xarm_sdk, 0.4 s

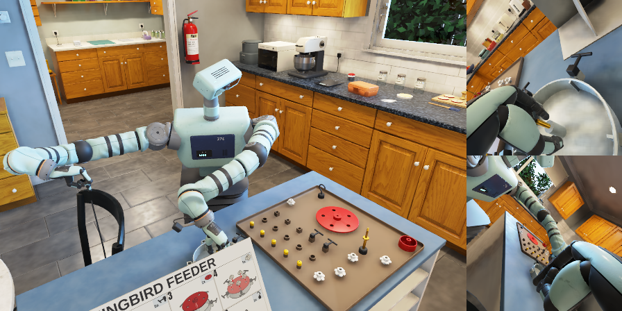R 481 -411 201, 0 43 -90, -1 90 43, 0, tips 18 37 67, 15 40 105, 5 37 63. L 644 -8 31, 0 0 -100, -55 -84 0, 18, tips 12 -19 105, 13 -61 106, 5 -37 62. Base. Camera 1383 -22 752, -89 8 -45, 9 100 -1
right.set_servo_cartesian([480.6, -411.4, 200.7, 154.8, -0.1, -179.6])
right.set_gripper_position(0)
right.move_thumb(17.6, 36.9, 67.5)
right.move_index(14.8, 40.2, 104.6)
right.move_middle(4.9, 36.6, 62.9)
left.set_servo_cartesian([643.6, -7.8, 31.0, -179.8, -0.2, -33.2])
left.set_gripper_position(185)
left.move_thumb(12.3, -18.5, 104.7)
left.move_index(12.7, -60.7, 105.8)
left.move_middle(5.1, -36.6, 62.2)
base.move(0.0, 0.0, 0.0)

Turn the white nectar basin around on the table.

right.set_servo_cartesian([480.6, -411.3, 200.6, 154.8, -0.1, -179.6])
right.move_thumb(18.2, 37.2, 67.2)
right.move_index(14.8, 40.0, 104.5)
right.move_middle(4.9, 36.6, 62.8)
left.set_servo_cartesian([643.5, -7.7, 31.3, -179.8, -0.2, -33.2])
left.set_gripper_position(85)
left.move_thumb(12.4, -24.9, 104.7)
left.move_index(12.8, -53.2, 105.8)
left.move_middle(4.7, -37.0, 62.2)
